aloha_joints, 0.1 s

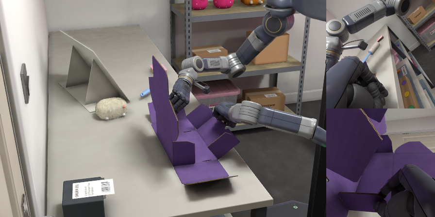R joints 52 43 -73 93 66 -44 -79, 587 -103 82, 72 7 -69, 7 98 17, 0, tips 15 41 123, 17 52 124, 7 45 63, -10 43 56, -22 42 51. L joints 51 36 -82 96 91 -62 -68, 395 -24 47, 6 -47 -88, 6 88 -46, 0, tips 21 -44 80, 17 -47 124, 6 -44 74, -10 -40 66, -22 -38 60. Torso joints 558. Base. Camera 1058 1324 792, -27 -87 -41, -95 31 -3
[0.881, 0.632, -1.438, 1.674, 1.590, -1.078, -1.190, 0.00, 0.021, -0.044, 0.080, 0.017, -0.047, 0.124, 0.006, -0.044, 0.074, -0.010, -0.040, 0.066, -0.022, -0.038, 0.060, 0.900, 0.743, -1.277, 1.615, 1.158, -0.761, -1.378, 0.00, 0.015, 0.041, 0.123, 0.017, 0.052, 0.124, 0.007, 0.045, 0.063, -0.010, 0.043, 0.056, -0.022, 0.042, 0.051, 0.558, 0.000, 0.000, 0.000]

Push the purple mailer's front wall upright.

[0.777, 0.680, -1.364, 1.615, 1.622, -1.062, -1.183, 0.00, 0.022, -0.044, 0.080, 0.017, -0.047, 0.125, 0.006, -0.044, 0.074, -0.010, -0.040, 0.067, -0.022, -0.038, 0.061, 0.897, 0.743, -1.279, 1.607, 1.162, -0.764, -1.380, 0.00, 0.026, 0.069, 0.108, 0.023, 0.023, 0.107, 0.007, 0.045, 0.063, -0.010, 0.044, 0.056, -0.021, 0.042, 0.051, 0.558, 0.000, 0.000, 0.000]
